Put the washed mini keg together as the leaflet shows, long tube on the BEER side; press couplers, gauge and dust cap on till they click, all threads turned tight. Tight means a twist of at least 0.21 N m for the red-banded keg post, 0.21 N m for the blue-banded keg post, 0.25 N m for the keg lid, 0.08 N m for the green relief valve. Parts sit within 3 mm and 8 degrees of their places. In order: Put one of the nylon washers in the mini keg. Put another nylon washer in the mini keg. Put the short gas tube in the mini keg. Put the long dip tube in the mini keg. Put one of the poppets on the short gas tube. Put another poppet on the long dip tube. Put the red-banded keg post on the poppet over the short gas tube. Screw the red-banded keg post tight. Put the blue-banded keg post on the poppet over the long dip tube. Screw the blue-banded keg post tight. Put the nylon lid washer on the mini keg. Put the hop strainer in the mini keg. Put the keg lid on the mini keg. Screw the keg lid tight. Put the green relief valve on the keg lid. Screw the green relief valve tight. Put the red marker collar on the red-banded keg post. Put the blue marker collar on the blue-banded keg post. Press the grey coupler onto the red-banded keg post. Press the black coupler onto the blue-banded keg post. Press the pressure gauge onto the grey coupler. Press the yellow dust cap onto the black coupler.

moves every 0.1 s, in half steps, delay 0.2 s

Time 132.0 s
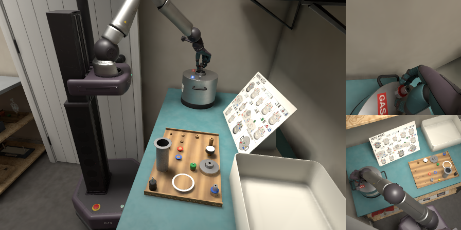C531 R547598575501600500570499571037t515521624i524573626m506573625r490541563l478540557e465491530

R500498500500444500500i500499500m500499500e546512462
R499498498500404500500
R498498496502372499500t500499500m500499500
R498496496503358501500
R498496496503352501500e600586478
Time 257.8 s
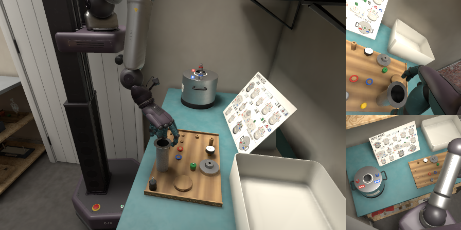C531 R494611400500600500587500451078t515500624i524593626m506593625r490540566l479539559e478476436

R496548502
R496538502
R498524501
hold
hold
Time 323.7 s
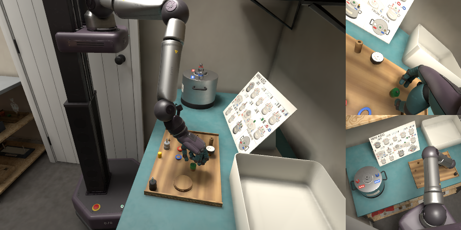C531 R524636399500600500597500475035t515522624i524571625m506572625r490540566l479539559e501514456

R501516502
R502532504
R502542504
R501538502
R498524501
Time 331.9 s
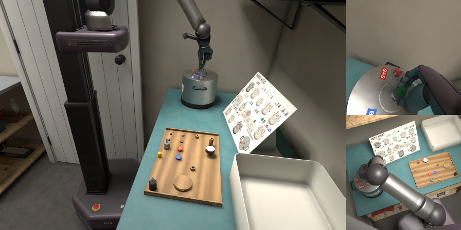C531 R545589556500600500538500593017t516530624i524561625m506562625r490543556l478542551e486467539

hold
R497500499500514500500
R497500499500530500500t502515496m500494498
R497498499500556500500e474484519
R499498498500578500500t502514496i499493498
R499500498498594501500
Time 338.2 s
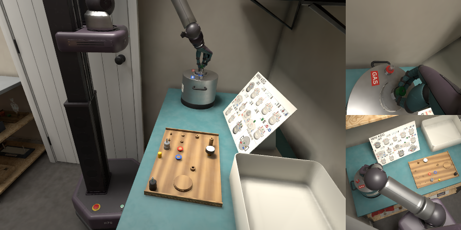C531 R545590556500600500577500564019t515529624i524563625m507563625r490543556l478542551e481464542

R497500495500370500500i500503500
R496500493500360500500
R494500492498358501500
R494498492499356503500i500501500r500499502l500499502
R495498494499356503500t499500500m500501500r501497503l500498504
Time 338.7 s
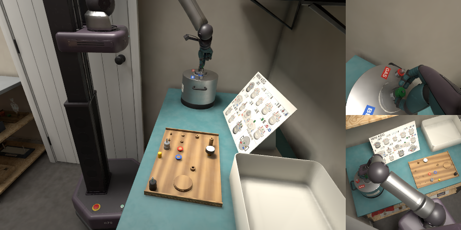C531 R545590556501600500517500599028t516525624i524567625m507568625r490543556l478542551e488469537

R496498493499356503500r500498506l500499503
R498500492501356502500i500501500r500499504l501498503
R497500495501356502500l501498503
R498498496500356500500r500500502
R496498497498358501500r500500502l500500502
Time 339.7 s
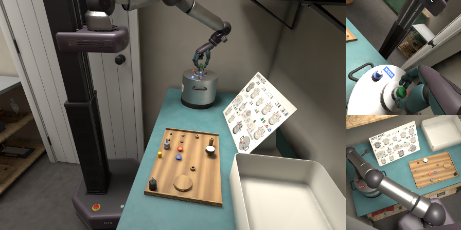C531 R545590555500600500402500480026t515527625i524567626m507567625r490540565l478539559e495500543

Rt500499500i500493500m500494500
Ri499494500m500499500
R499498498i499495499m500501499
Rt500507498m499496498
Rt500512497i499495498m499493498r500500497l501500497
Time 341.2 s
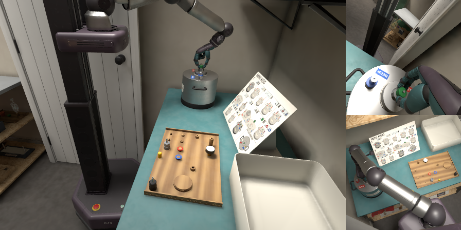C531 R545590556500600499404500528017t515529624i524560626m506562626r490540559l479540553e497497541

R498498496500636500500r500501499l500501499
R500498496500634500500
R500498496500634500500
R500498496499634498500r499501499
R497498495499634498500
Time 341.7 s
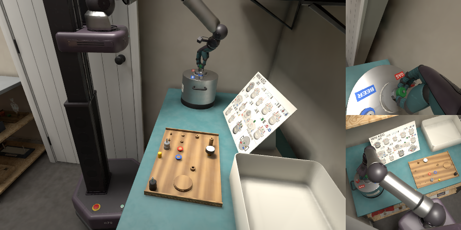C531 R545590556500600500465500594017t516529624i524560625m507561626r490541557l478542551e494481537

R497498495499634498500
R497498495500634500500
R497498495500634500500e442456540
R496498493498628501500t500511497i499494498m500494497r500501500
R494498492498590501500t500504499i500498499m500498499
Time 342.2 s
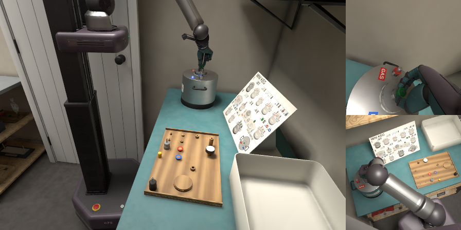C531 R545590556500600501553499585017t516528624i524559625m506561626r490542556l478542551e486467539

R495498494498542501500t500499500i500501500m500501500r500499500
R496498493499476498500t501496500i500503500m500502500r500499500e514502484
R497498495499424498500t501494500i499504499m500503499e541510457
R498498496499388498500t500495500i500508499m500506499r500499502l500499503
R499500498500372500500t499499500i499508499m499507499r500499506
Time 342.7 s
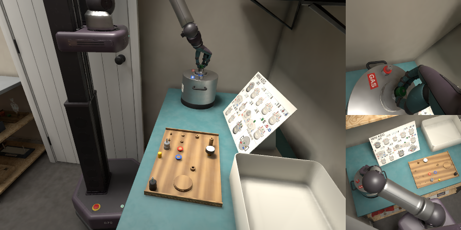C531 R545590556500600500582500558023t516526624i525563626m507565626r490541556l478542551e478463545

R496500497501366502500i499505500m500503500r500500505l501498506
R496500495501366502500i499500500r500500503
R494500492499366503500m500499500r500500502l500500503
R494500492499366503500r500500502l500500502
R494500492499364503500r500500502l500500502
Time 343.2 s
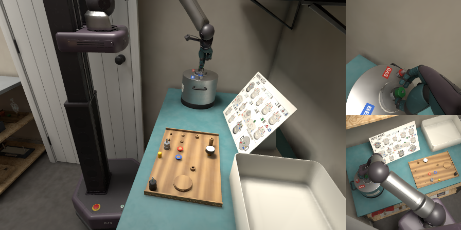C531 R545590556501600500511500599031t515524624i523570625m507570625r490541562l479539557e489470536

R496498491499366503500r500500502
R498498492499366503500r500500502
R496498493498366501500r500500502
R497500495498366501500
R497498495500368500500
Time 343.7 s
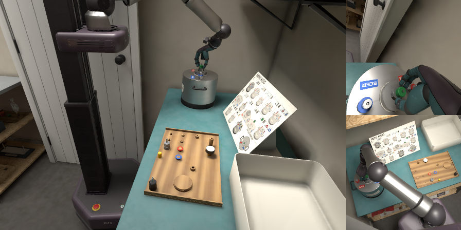C531 R545590556501600500428500569031t515524624i523569625m506570625r490541565l478539559e496485536

R498498496499368503500
R498498496499372503500t500503500i500497500m500496500
R497498499498394501500
R497498499498420501500t500503500m500496500
R496498497500454500500t500503500i500497500m500496500
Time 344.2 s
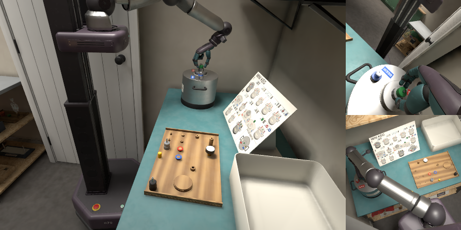C531 R545590555500600501401500486028t515525624i523568625m506568625r490541566l478539559e496499542

R496498497500476500500m500496500
R498498496500492500500t500498500i500497500m500496500
Ri500497500m500495500
Rm500501500
Ri500497501m500501500
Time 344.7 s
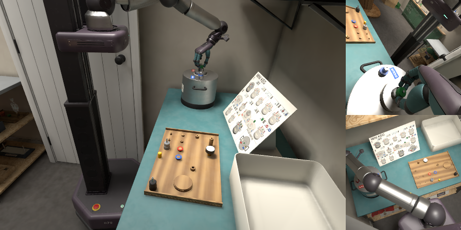C531 R545590555500600500409500459022t515526624i523564625m506563625r490541566l478539559e493501547

Ri500497500
R496498497500506500500t500501500i500501500m500499499
R497498499500518500500t500506499i500498499m500496499r500500499l501500499
R498498501500540500500t501512498i499496498m500494498r500500497l501500497
R500498500500574500500t501513497i499494498m500493497
R499498498500604500500i499494498r500500497
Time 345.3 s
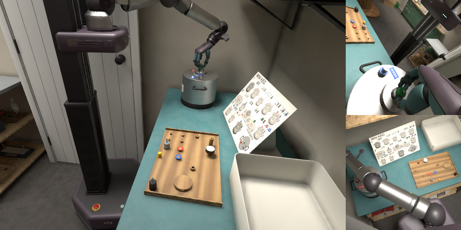C531 R545590556500600500408500462021t515526624i524562625m506563625r490541566l479539559e493502547

R497498499500624500500t501512497i499493498m499492497r500500497l500500498
R497498499502632499500l500500498
R497498499502634499500r500500497l500501498
R499498498502634499500r500500497l501501498
R499498498500634500500
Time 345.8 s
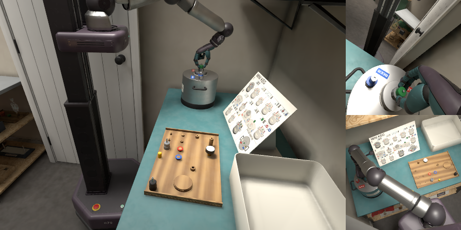C531 R545590556500600500404500526018t515529624i524561625m506562625r490540561l479540555e497496540

R498498496500634500500t500512497r500501497l500501498
R498498496500634500500
R498498496500634500500
R498498496500634500500r500501499l500501499
R498498496499632498500
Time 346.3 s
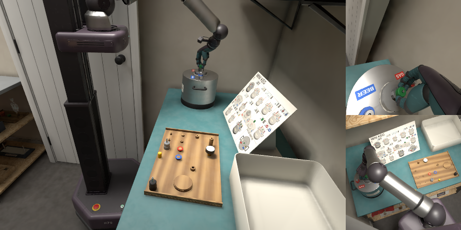C531 R545590556500600500463500593018t516529624i524561625m506561625r490541557l479541552e494480537

R498498496499632498500
R498498496499632498500t499513497m500494498r499501499
R498498496500634500500e438462546
R496498495500616500500t500508498i500497499m500497499r500501500
Rt501501500i500499500m500499500r501500500
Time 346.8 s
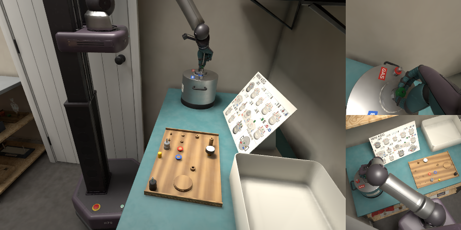C531 R545590556500600500552500586018t516528624i523560625m506560625r490542556l478542551e485467540

R496500495499516498500t501498500i500502500m500501499
R498500496499454498500t501496500i500504500m500503499r500499500
R499500498499408498500t501495500i500504500m500503499e551514450
R499498498500380500500t500498500
R496498497500370500500i500503500m500504500r500499502l500499501
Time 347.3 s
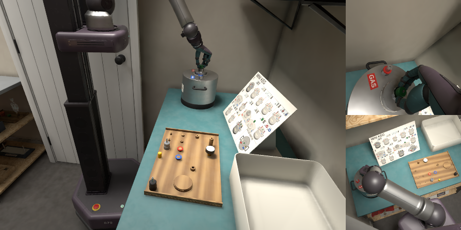C531 R545590556500600500582500557022t515526624i524563625m506564625r491542556l478542551e479464545

R496498495500366500500i500503500l501498505
R495500494500366500500r500499506l500499503
R496500493501364502500i500502500l500498505
R496500493499366503500l500499504
R496498493499366503500r500500502l501499503
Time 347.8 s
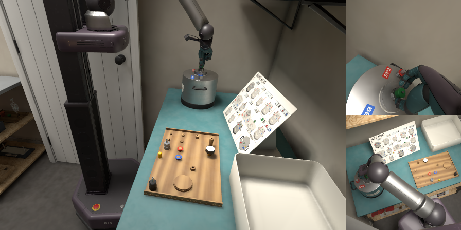C531 R545590556501600500513500599029t515524624i524568625m506568625r491541559l479541555e490471536

R498498492498366501500r500500502
R497498495498366501500l500500501
R497500495498366501500r500500502
R498500496499368503500l500500501
R498498496499368503500m500501500
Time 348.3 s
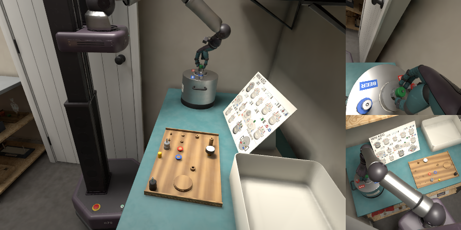C531 R545590556501600500429501571030t515524624i524569625m506569625r491540564l479539558e496486537

R498498496499368503500
R496498497500378500500t500504500i500496500m500496500r500500501
R496498497500404500500
R497498499500434500500t500504500i500496500
R498496496498464501500t500504500i500496500m500496500
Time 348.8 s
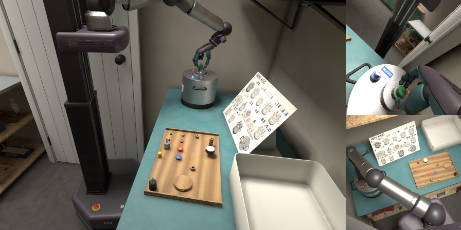C531 R545591556500600500401500488029t515525624i524569625m506569625r491540565l479539559e495501543

Rt499499500i500496500m500496500
R496498497i500496500
Rt500501500i499500500m501500500
Rt500508498i499498499m500498499r499500499l500500499
Rt501513497i499495498m500496498r500500497l500500497
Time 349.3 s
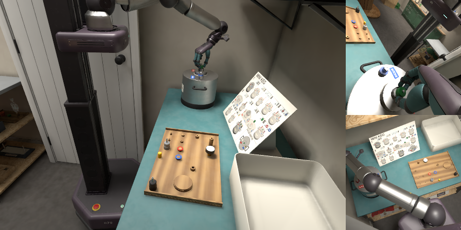C531 R545590556500600500409500459021t515527624i524563625m506563625r491540566l479539559e493502547

R499498498500512500500t501515496i499493498m500494497l501500497
R497498499502526499500r500500497
R496498497502558499500m500494498r500500497l501501498
R496498497502590499500l500500498
R496498497500616500500r500500497l500500498
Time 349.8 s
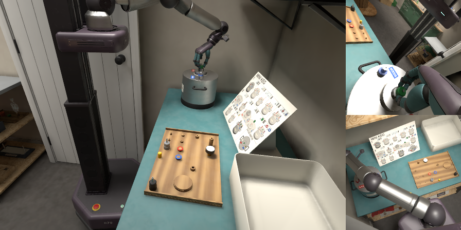C531 R545591556500600500406500466018t515530624i524562625m507563625r490540563l479539556e493502546

R497498499500628500500r500500497l500500498
R497498499500634500500
R497498499502634499500r500501497l500501498
R497498499502634499500
R497498499502634499500
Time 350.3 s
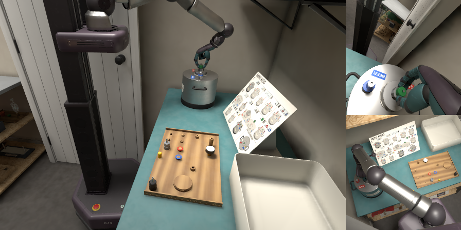C531 R545591556500600499410501544018t515529624i524562625m507563625r491540559l479540553e497495540

R497498499500634500500r499501499l500501499
R497498499500634500500
R497498499500632500500
R499498498502632499500r500502499
R499498498499632498500
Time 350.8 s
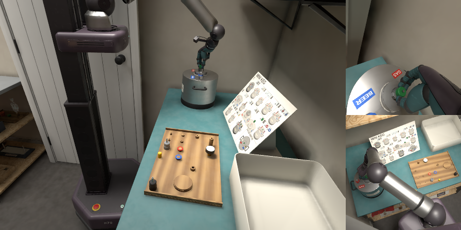C531 R545591556500600500481500598018t515529624i524562625m507562625r490542557l478542551e493479538

R499498498499634498500
R497498499499634498500
R497498499499630498500t502512497i499496499m499496498e434472557
R496498497500594500500t501505499i500498500m500498500
R496498497500546500500t500499500i500501500m500501500
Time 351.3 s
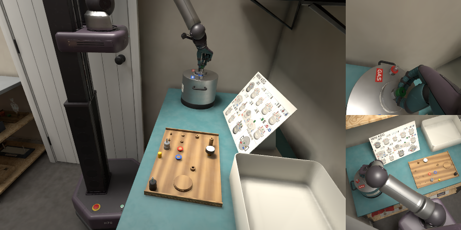C531 R545591556500600500567500574018t515529624i523561625m507562625r490543556l478542551e484466541

R497498499499482498500t500497500i500503500m501502500
R499500498499428498500t501495500i500505499m500504499e541510460
R499498498499392498500i500504500
R498498496500374500500
R496498497500368500500i500502500m500502500r500498504l500499501
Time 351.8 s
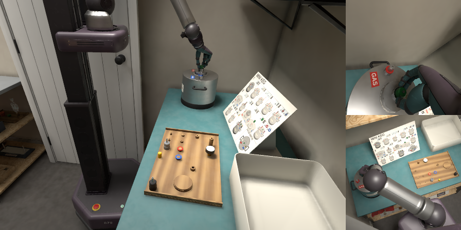C531 R545591556500600500574500568026t515525624i524565625m507566625r490543556l478542551e480464544

R496500495500366500500i500502500m500502501r500499503l501498505
R495500494501366502500r500499503
R496500493499366503500r500500502
R496498493499366503500t500501500l500500503
R498498492498366501500r500500502l500500502
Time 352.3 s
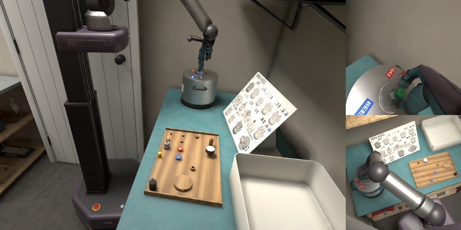C531 R545591557501600500494500600030t515524624i524569625m506569625r490542559l479540555e491472536

R497498495500366500500r500500502
R497498495500368500500l500500502
R498498496498368501500r500500502
R498498496498368501500r500500502
R498500496498368501500r500500502
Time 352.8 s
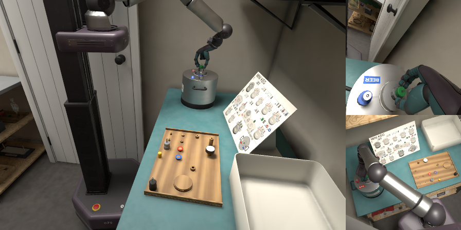C531 R545591556501600500417501556030t515524624i524569625m506569625r490542562l478539558e497488537

R496500497499370503500t500503500i500498500m500496500r500499503
R497498499499392503500t500504500i500496500m500495500
R497498499498418501500t500504500m500495500
R497496499500450500500t500504500i500496500m500495500
R496498497t500504500i500496500m500495500
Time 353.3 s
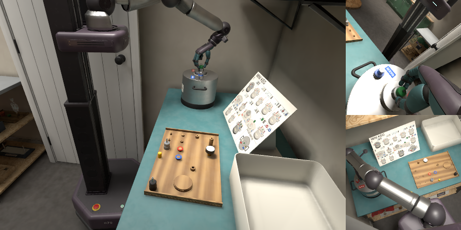C531 R545591556500600500403500474024t515527624i524566625m506565625r490541566l478540559e495501544

Rt500499500i500496500m500497500
Rt500501500i500501500m500499499
Rt500506498i499499499m500497498r500500499
Rt501512497i499496499m500494498r500500497l501500498
R499498498500506500500t501515496i499493498m500492497
R496498497500518500500r500500497l501500497
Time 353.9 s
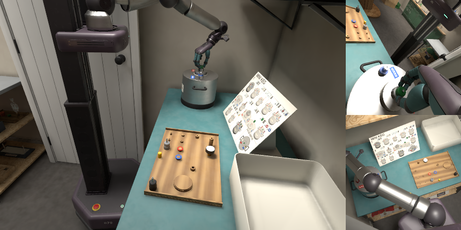C531 R545591556500600500409500459019t515529624i523564625m506562625r490541566l478540559e493502547

R498498496500540500500m499492497r500500497
R498498496499574498500l501500498
R498498496500604500500t500510498i499496499m499494498r500500497l500500498
R496498497500624500500t501510497l500500498
R496498497500632500500t501512497r500500497l500500498e517438458
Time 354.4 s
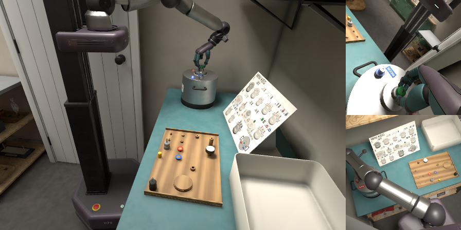C531 R545591556500600500401500483017t515530624i524563625m506562625r490540561l479540555e494502545

R497498499500634500500t502513496i499495498m500493497l500501498
R497498499502636499500t502514496i499494498m500492497r500501497l500501498
R497498499502636499500
R497498499502636499500t501514496l500501499
R497498499500634500500m500493497r499501499l500501499
